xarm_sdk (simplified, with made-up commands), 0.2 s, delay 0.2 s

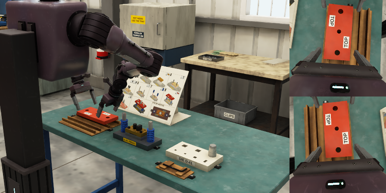R 452 134 71, 1 47 -88, 100 -2 0, 110. L 457 297 72, -1 -47 -88, -100 2 0, 110. Base. Camera -762 -1142 724, 73 61 -31, 64 -76 0
right.set_servo_cartesian([452.4, 134.4, 71.3, 180.0, -28.1, 88.9])
right.set_gripper_position(850)
left.set_servo_cartesian([456.5, 296.9, 72.1, 179.9, -27.9, -91.0])
left.set_gripper_position(850)
base.move(0.0, 0.0, 0.0)

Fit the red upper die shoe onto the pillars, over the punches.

right.set_servo_cartesian([454.3, 132.4, 40.3, 180.0, -28.1, 88.9])
left.set_servo_cartesian([457.2, 296.3, 39.8, 180.1, -28.3, -91.1])
base.move(-0.1, 0.0, 0.0)
